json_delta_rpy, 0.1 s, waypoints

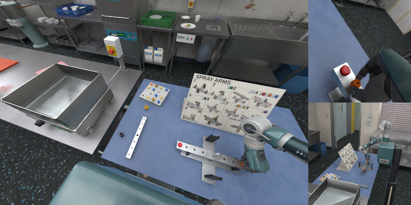R 301 -379 81, -7 -2 -100, -86 -50 7, 5, tips 16 33 124, 15 61 125, 7 45 63, -10 43 56, -22 42 51. Base. Head 18 54. Camera 121 18 648, 56 18 -81, 30 -95 0

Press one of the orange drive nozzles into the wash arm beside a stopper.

{"arm": {"position": {"x": -0.5, "y": 0.1, "z": -3.7}, "rotation": {"roll": 0.1, "pitch": 0.0, "yaw": 0.0}, "grip": 0.00, "thumb": {"thumb_x": 1.2, "thumb_y": 23.1, "thumb_z": -8.9}, "index": {"index_x": 4.1, "index_y": -23.5, "index_z": -9.5}, "middle": {"middle_x": 0.0, "middle_y": 0.1, "middle_z": 0.2}, "ring": {"ring_x": 0.7, "ring_y": -0.5, "ring_z": 0.5}, "little": {"little_x": 0.4, "little_y": 0.0, "little_z": 0.0}}, "base": {"forward": -0.5, "left": 0.2, "turn_left": 0.0}}
